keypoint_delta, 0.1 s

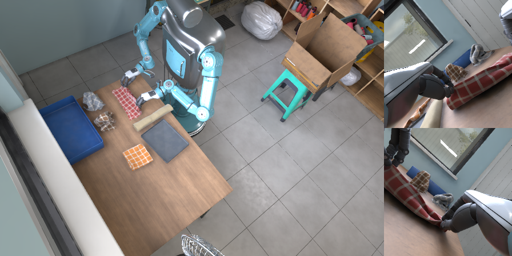R -246 1469 1100, -44 80 -40, -66 -59 -46, 0, tips 12 34 125, 18 48 124, 5 50 125. L -135 1449 944, -51 82 -28, 67 57 47, 0, tips 16 -49 122, 22 -59 125, 4 -44 121. Base. Camera 1505, 12 87 48, 99 -13 0

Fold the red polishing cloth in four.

R493494494503503503502504503t506526490i502488494m500493496 L491484493505503504505504504t502480489i498515494m500501499
